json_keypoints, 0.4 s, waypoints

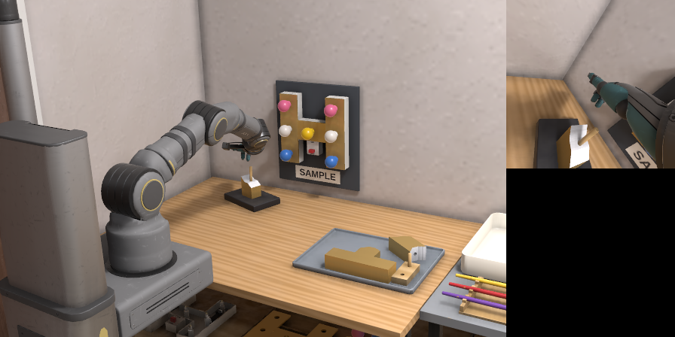R 698 198 107, 12 32 -94, 81 51 27, 0, tips 54 81 67, 20 67 88, 4 71 94. Base. Camera -860 -980 759, 76 56 -32, 58 -81 -5
{"arm": {"points": [684.5, 159.8, 219.7, 690.2, 192.5, 103.9, 706.5, 202.7, 109.3], "thumb": [54.3, 80.7, 66.7], "index": [19.8, 67.3, 88.3], "middle": [3.6, 71.0, 93.7]}, "base": [0.0, 0.0, 0.000]}

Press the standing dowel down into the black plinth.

{"arm": {"points": [687.8, 148.7, 172.5, 696.6, 207.9, 68.0, 711.7, 217.7, 76.7], "thumb": [53.6, 80.5, 67.1], "index": [19.8, 67.1, 88.3], "middle": [3.6, 70.9, 93.6]}, "base": [0.1, 0.0, 0.000]}
